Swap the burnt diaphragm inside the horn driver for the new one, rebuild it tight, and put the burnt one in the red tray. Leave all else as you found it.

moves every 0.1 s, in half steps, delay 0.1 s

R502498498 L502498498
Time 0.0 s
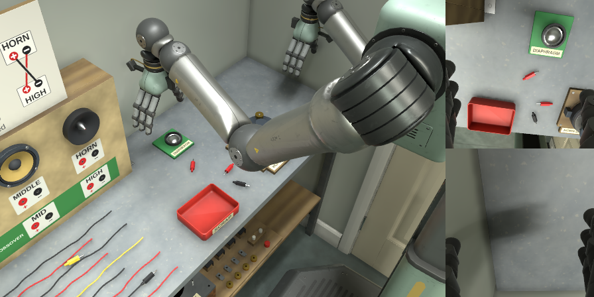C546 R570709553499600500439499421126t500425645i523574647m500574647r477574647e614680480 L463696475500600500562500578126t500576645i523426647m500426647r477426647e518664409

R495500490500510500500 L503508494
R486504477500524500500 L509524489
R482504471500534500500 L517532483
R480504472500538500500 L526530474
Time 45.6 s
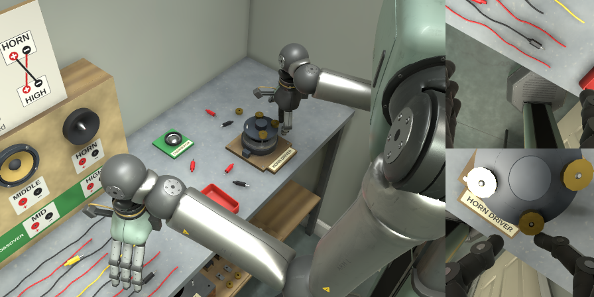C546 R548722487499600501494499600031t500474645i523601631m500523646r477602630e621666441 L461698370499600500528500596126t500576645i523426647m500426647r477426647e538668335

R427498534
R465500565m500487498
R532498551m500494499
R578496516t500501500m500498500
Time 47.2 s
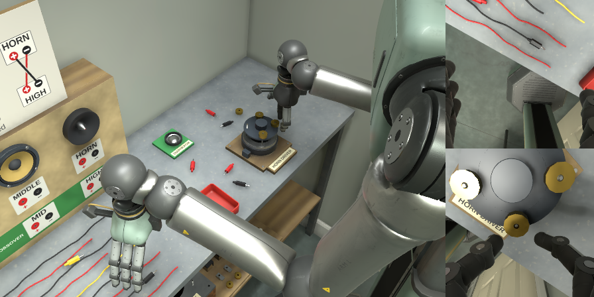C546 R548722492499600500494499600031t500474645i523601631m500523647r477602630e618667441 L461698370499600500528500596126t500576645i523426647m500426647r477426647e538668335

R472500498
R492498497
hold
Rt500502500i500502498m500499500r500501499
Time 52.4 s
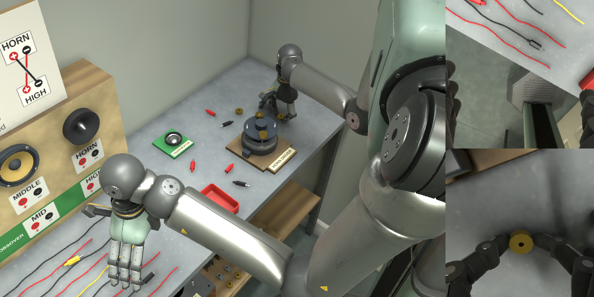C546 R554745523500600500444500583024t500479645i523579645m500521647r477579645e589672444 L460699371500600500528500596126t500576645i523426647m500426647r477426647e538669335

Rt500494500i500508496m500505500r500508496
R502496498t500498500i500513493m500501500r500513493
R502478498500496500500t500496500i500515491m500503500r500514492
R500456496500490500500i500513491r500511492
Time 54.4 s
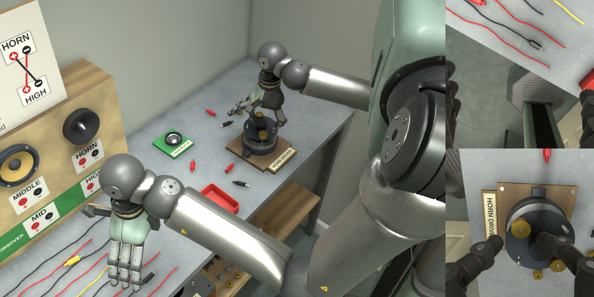C546 R534715480500600500418500557034t500473645i523602629m500526647r477602629e615668445 L460699371500600500528500596126t500576645i523426647m500426647r477426647e538668335

hold
R500516500502498500500
R500534500
R502536500
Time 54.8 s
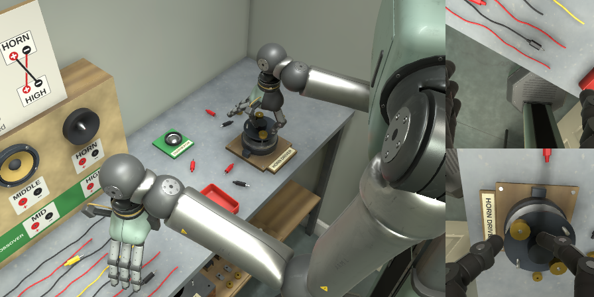C546 R534718480500600501417500556034t500473645i523602629m500526647r477602629e615669445 L460699371500600500528500596126t500576645i523426647m500426647r477426647e538668335

R502526500500500500500
R502514500
hold
hold
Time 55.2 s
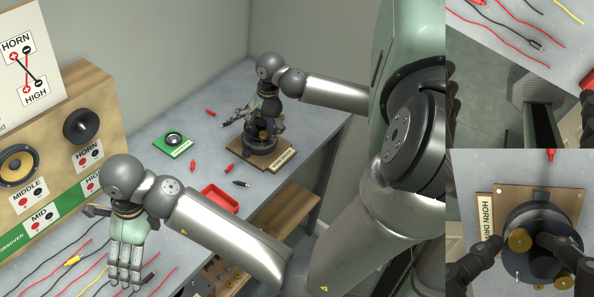C546 R534723480500600500417500556034t500473645i523602629m500526647r477602629e614669443 L460699371500600500528500596126t500576645i523426647m500426647r477426647e538668335

Rt500501500m500498500
Rt500505500m500495500
Rt500508500m500491500
Rt500510500m500495500
Rt500505500m500495500
Rt500500499m500498499
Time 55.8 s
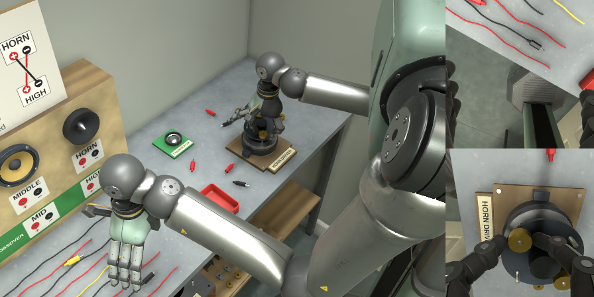C546 R534723480500600500417500556023t500479645i523602629m500520647r477602629e614669443 L460699371500600500528500596126t500576645i523426647m500426647r477426647e538669335

Rt500508497i500498502m500484494r500497502
Rt500517492i500496504m500471486r500494505
Rt500524489i500494505m500463480r500494505
Ri500494505r500494505
Ri500494505r500494505
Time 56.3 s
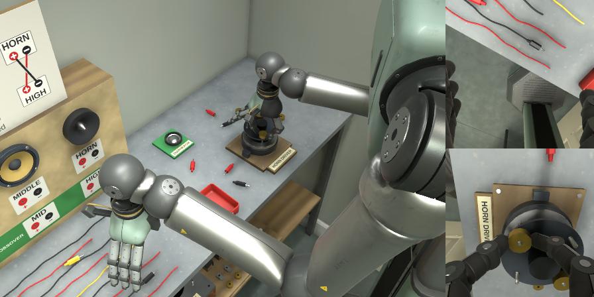C546 R534723481500600500417500556019t500481644i523598633m500517646r477597633e614669443 L460699371500600500528500596126t500576645i523426647m500426647r477426647e538669335

Ri500494505r500493505
Ri500493505r500493504
R502498500500496500500i500493505r500493504
R502496500500470500500i500496503r500493504
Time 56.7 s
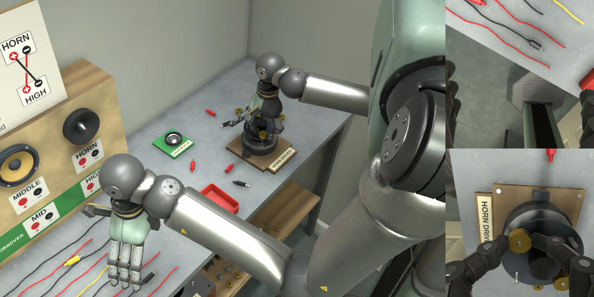C546 R534723480500600500417500556019t500481644i523593638m500518646r477590638e614669443 L460699371500600500528500596126t500576645i523426647m500426647r477426647e538669335

R502496500500440500500i500496502r500493504
R502498498500418500500i500498501r500493504
R502498498500406500500r500493503
R502498498500406498500i500497501
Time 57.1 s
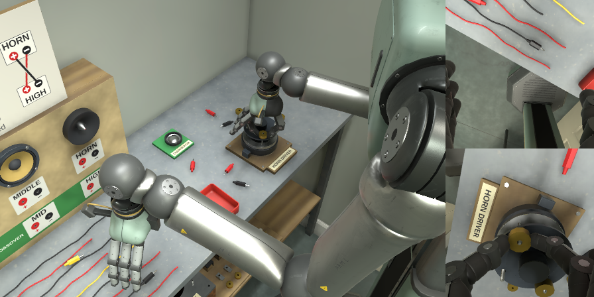C546 R534723481500600500402500518017t500482644i523587641m500517646r477583643e613669439 L460699371500600500528500596126t500576645i523426647m500426647r477426647e538669335

R502498498500406498500
R502498498500412500500i500496502
R502498498500422500500i500495502e491500487
R502498500500450500500
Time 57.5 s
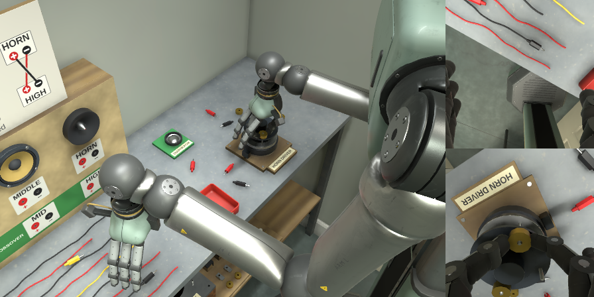C546 R534723481500600500413500451017t500481644i523584642m500517646r477578645e611669434 L460699371500600500528500596126t500576645i523426647m500426647r477426647e538669335

hold
Ri500497501
hold
Rt500517493i500499501m500473487
Rt500506498i500501500m500490497
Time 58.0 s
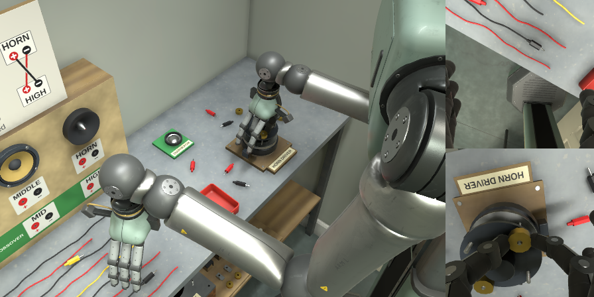C546 R534723481499600500425500434017t500481644i523578645m500517646r477578645e610669433 L460699371500600500528500596126t500576645i523426647m500426647r477426647e538668335

Rt500499500m500500501
Rm500501500
Rt500499500
Rm500500499
R502498498t500497500i500502499m500502499r500502499
Rt500497500m500503500
Rt500496500m500503500
Rt500498500i500507496r500507497
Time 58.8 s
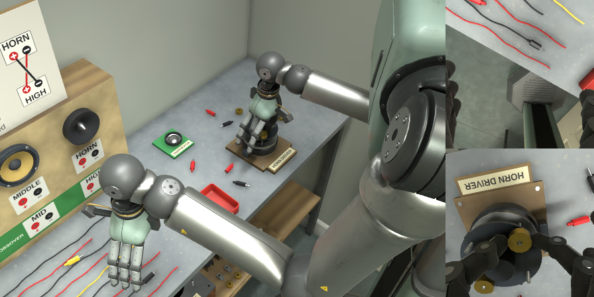C546 R534722480500600500425500434025t500478644i523580644m500520646r477579644e610669433 L460699371500600500528500596126t500576645i523426647m500426647r477426647e538668335

R502500500500506500500i500514492r500515492
R502500500500534500500i500514492m500501500r500516490
R502498500500566500500t500499500i500513491r500515490
R502498500500584500500i500510492r500511492
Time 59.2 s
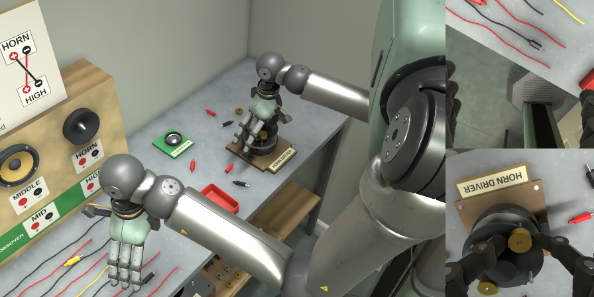C546 R534723481500600500418500442029t500476644i523591638m500522646r477591638e611669434 L460699371500600500528500596126t500576645i523426647m500426647r477426647e538668335

R502498496500582500500i500508494
R504498480500552500500r500504497
R503496466i500503498
R488496473i500501499
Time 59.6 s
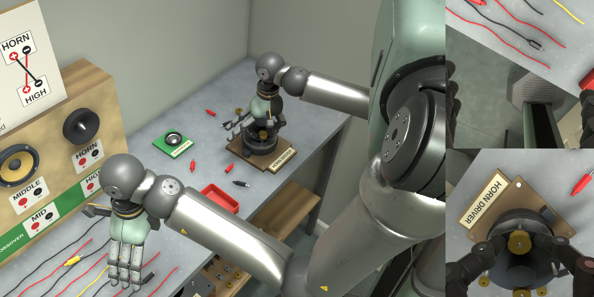C546 R534722479500600500400500492030t500475644i523601630m500523646r477602630e614669438 L460699371500600500528500596126t500576645i523426647m500426647r477426647e538668335

R475496494500500502500r500501499
R479498534
R493498565i500502498
R523496558t500503500
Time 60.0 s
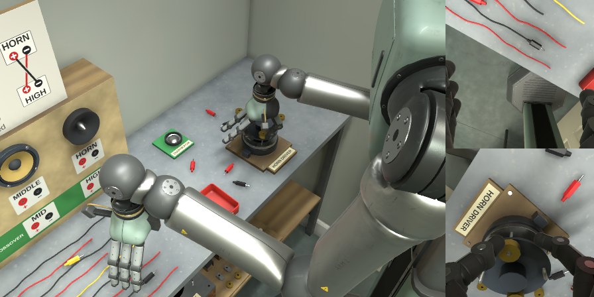C546 R531722478500600500400500494033t500472645i523600631m500523646r477602630e611669439 L460699370500600500528500596126t500576645i523426647m500426647r477426647e538668335

R548498522t500507499
R546500470t500503500
R519498434t500501500
R481500439
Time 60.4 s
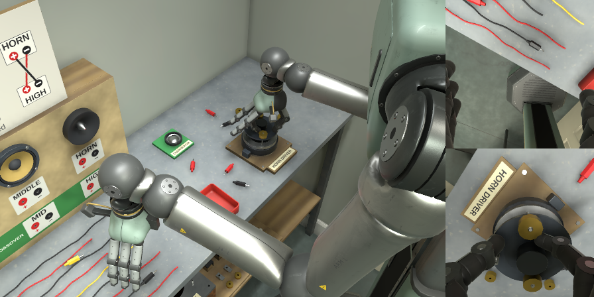C546 R537722483499600501400499494034t500475645i523600631m500527647r477601630e614668435 L460699371500600500528500596126t500576645i523426647m500426647r477426647e538668335

R454500478i500503497m500492499
R459498532m500498500
R484498568
R523498558
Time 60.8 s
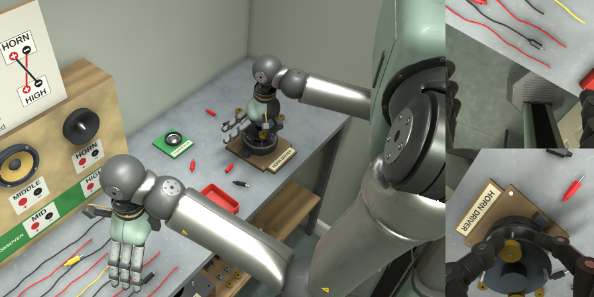C546 R531722478500600500400500494033t500472645i523600631m500523646r477601630e611669439 L460699370500600500527500596126t500576645i523426647m500426647r477426647e538668335

R550500520t500507499
R545498466t500503499
R518498432t500501500
R479500442
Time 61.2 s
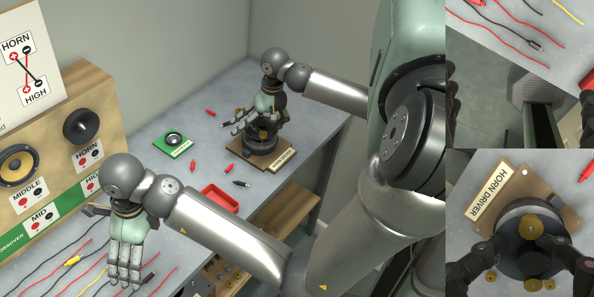C546 R537722483499600500400499494036t500475645i523600631m500528648r477601630e614668434 L460699371500600500528500596126t500576645i523426647m500426647r477426647e538668335

R452498480m500492498
R457498534m500497499
R488500567m500499500
R529498560
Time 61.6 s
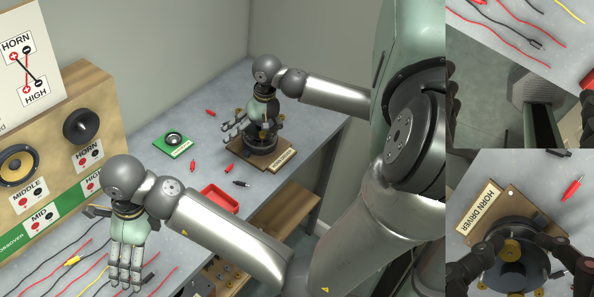C546 R531722478500600500400500494034t500472646i523600631m500523646r477601630e611669439 L460699370500600500528500596126t500576645i523426647m500426647r477426647e538668335

R560498523t500507498e528492474
R553498465t500503499e556484479
R520498424e556484499
R472502430e510500527
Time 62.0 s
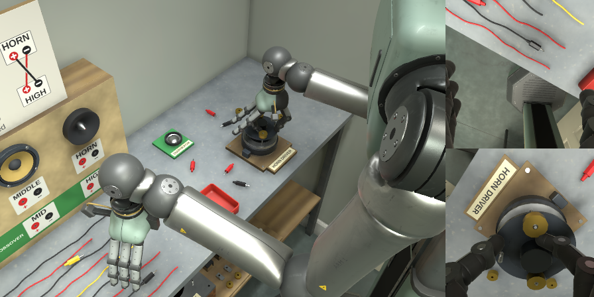C546 R538721484499600501400499494038t500474645i523600631m500530648r477601630e615668435 L460699371500600500528500596126t500576645i523426647m500426647r477426647e538669335

R438500473m500487497e460514544
R441498535m500496499e432518530
R480500574m500499500e444512505
R530498570e488502481
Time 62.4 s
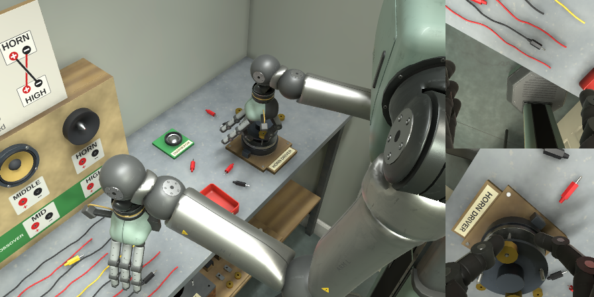C546 R530722477501600500400501494034t500471645i523600631m500523646r477601630e611669441 L460699370500600500528500596126t500576645i523426647m500426647r477426647e538668335

R566500525t500511499e531490457
R559498465t500505499e559482463
R522496424t500502500e556484493
R472500428e512500527
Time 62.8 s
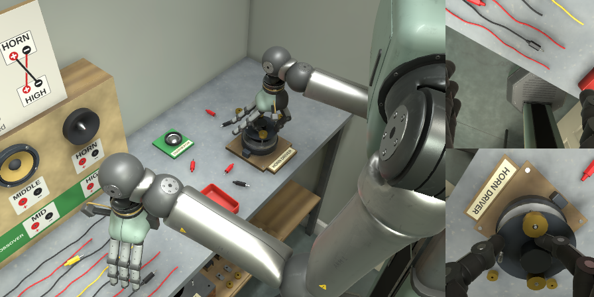C546 R538722484499600501400499494036t500475645i523600631m500528648r477601630e614668434 L460699371500600500528500596126t500576645i523426647m500426647r477426647e538668335

R436500475m500488497e460516544
R441498535m500496499e432518530
R480500574m500499500e444512507
R530498568e490502481
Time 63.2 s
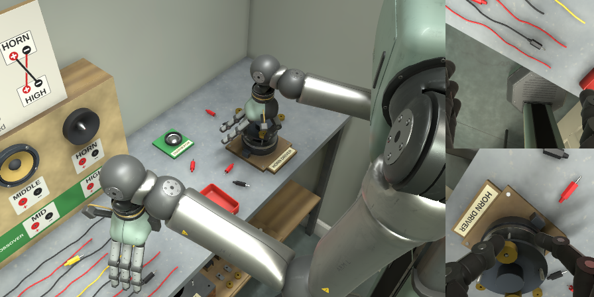C546 R530722479501600500400501494039t500466646i523600631m500523646r477601630e608670440 L460699370500600500528500596126t500576645i523426647m500426647r477426647e538668335

R566500525t500511498e531490457
R563498465t500505499e559482463
R524496424t500502500e558482493
R472500430e510500527
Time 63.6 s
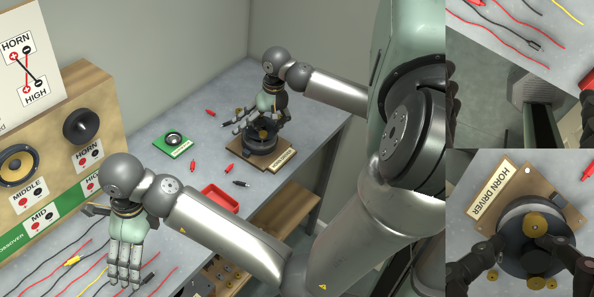C546 R538721484499600501400499494037t500475645i523600631m500530648r477601630e615668434 L460699371500600500528500596126t500576645i523426647m500426647r477426647e538669335

R436500475t500499500m500488497e458516544
R441500535m500496499e432520530
R480500576m500499500e444512507
R530496568t500505499e488500481
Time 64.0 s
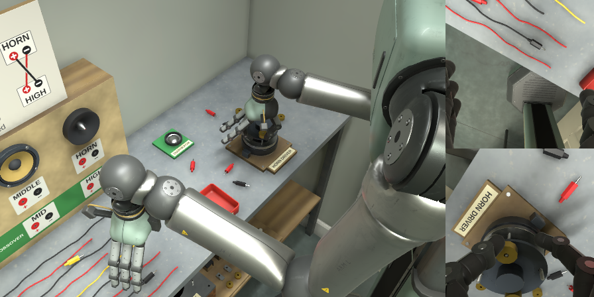C546 R530722477501600500400501494035t500470646i523600631m500523646r477601630e610670440 L460699370500600500527500596126t500576645i523426647m500426647r477426647e538668335

R566498526t500511498e531490457
R563500463t500505499e561482463
R528498423e561482489
R492500434e523494516
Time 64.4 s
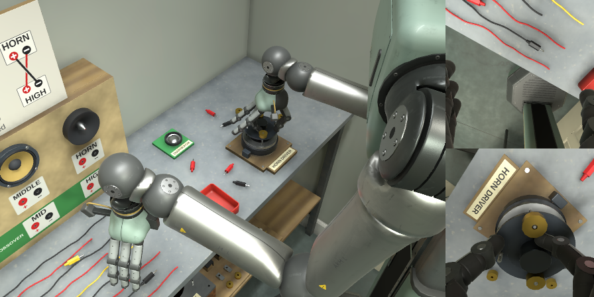C546 R538721484499600501400499494037t500475645i523600631m500529648r477601630e614668434 L460699371500600500528500596126t500576645i523426647m500426647r477426647e538669335

R472498478m500487497e486506525
R474500500m500496499e475510518
Re488504505
R500500500
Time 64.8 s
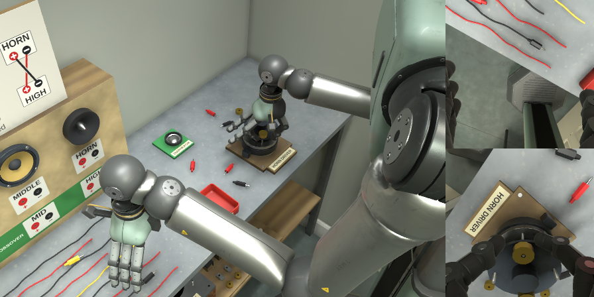C546 R534721476500600500400500494030t500475645i523600631m500523646r477601630e616668438 L460699370500600500527500596126t500576645i523426647m500426647r477426647e538668335

R502498498500500500500m500501500
R504498498
hold
hold
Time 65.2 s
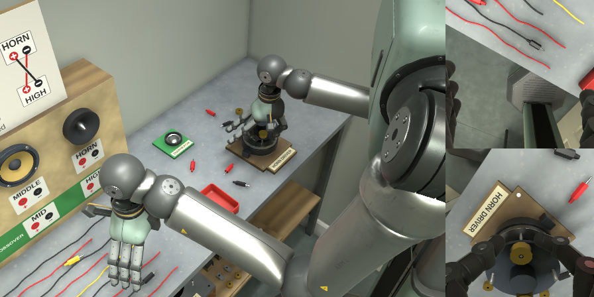C546 R534722476500600500400500494030t500475645i523600631m500523646r477601630e616668438 L460699371500600500528500596126t500576645i523426647m500426647r477426647e538668335

R480498496
R462498499
R471498537
R494498571
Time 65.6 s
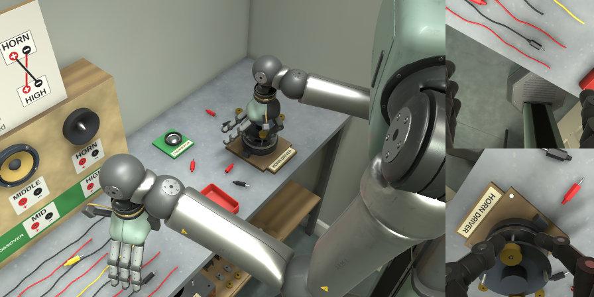C546 R530721475500600500400500493031t500475645i523600631m500524646r477601630e612669440 L460699370500600500528500596126t500576645i523426647m500426647r477426647e538668335

R532496570
R565500529t500510498
R557500465t500504499
R522498424
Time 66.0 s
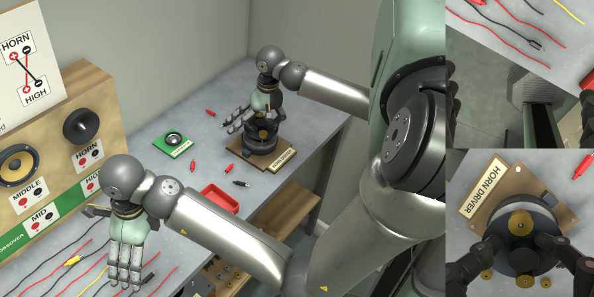C546 R536722486500600500400500494032t500474645i523600631m500524646r477601630e611669436 L460699371500600500528500596126t500576645i523426647m500426647r477426647e538668335

R472500430
R436498475m500488498
R445498537m500496500
R480500574
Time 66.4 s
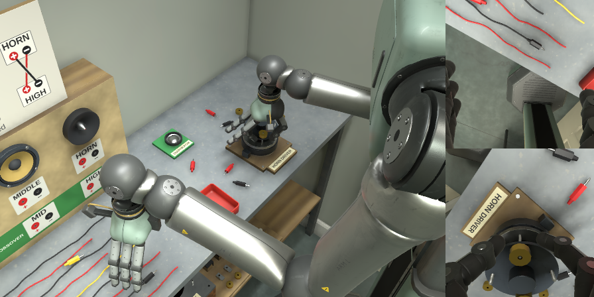C546 R530721476500600501400500493031t500475645i523600631m500524646r477601630e610669440 L460699370500600500527500596126t500576645i523426647m500426647r477426647e538668335

R530498568t500504500
R564500525t500510499
R561500465t500505500
R522496424t500502500
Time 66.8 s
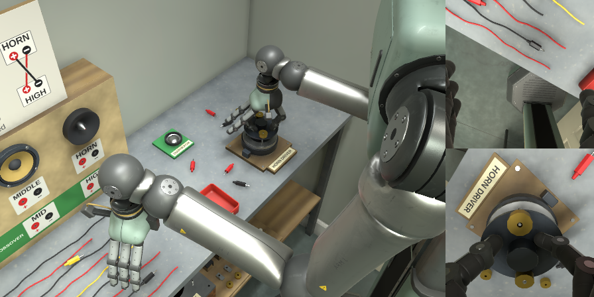C546 R536722486500600500400500494032t500473645i523600631m500523647r477601630e611669435 L460699371500600500528500596126t500576645i523426647m500426647r477426647e538668335

R472500430
R436500475m500488498
R443498535m500496499
R482498576m500499500
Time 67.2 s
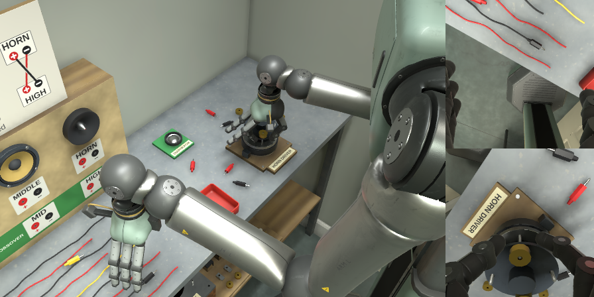C546 R531721475500600501400500494031t500475645i523600631m500524647r477601630e613669439 L461699370500600500527500596126t500576645i523426647m500426647r477426647e538668335

R530498570m500501500
R566500525t500510498
R561500465
R522498424t500502500
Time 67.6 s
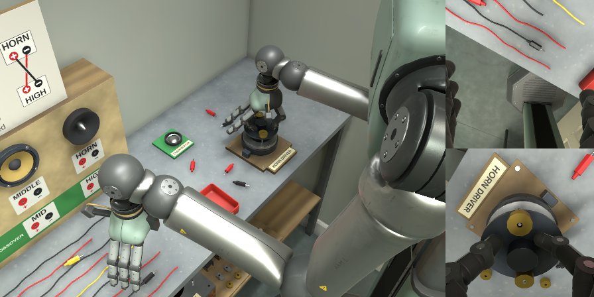C546 R536722486500600500400500494032t500473645i523600631m500523647r477601630e611669435 L460699371500600500528500596126t500576645i523426647m500426647r477426647e538668335

R472500430
R436498475m500488498
R441498535m500496499
R480500574
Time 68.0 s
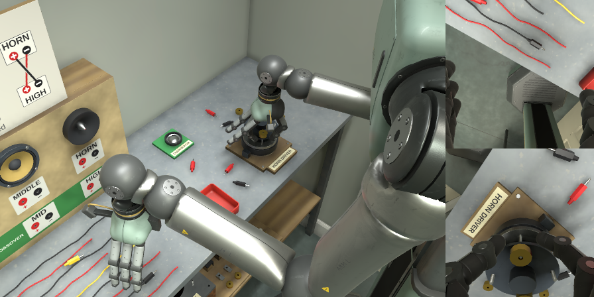C546 R531721475500600501400500494031t500475645i523600631m500525647r477601630e613669438 L460699370500600500527500596126t500576645i523426647m500426647r477426647e538668335

R532498570t500504499
R566500525t500510498
R559500463t500504499i500503497
R528498423
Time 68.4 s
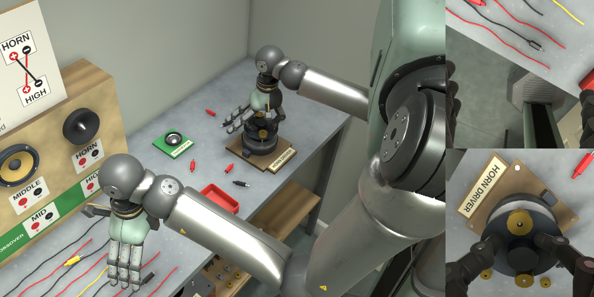C546 R536722486500600500400500494031t500474645i523601631m500523646r477601630e610669435 L460699371500600500528500596126t500576645i523426647m500426647r477426647e538668335

R495500438
R472500482500500498500m500488498
R469502519m500496500
R487502535m500499500
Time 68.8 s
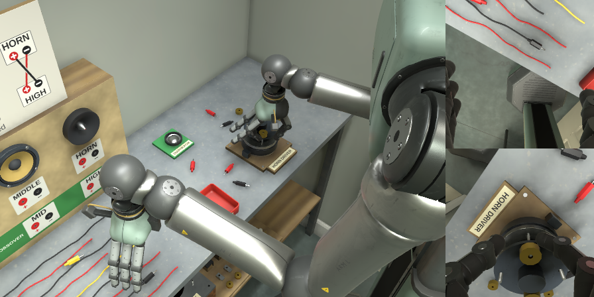C546 R536721476500600500400500494031t500475645i523600631m500524646r477601630e616668436 L460699370500600500527500596126t500576645i523426647m500426647r477426647e538668335

R498500524
Rm500501500
hold
R504498498t500502500i500502498m500498500
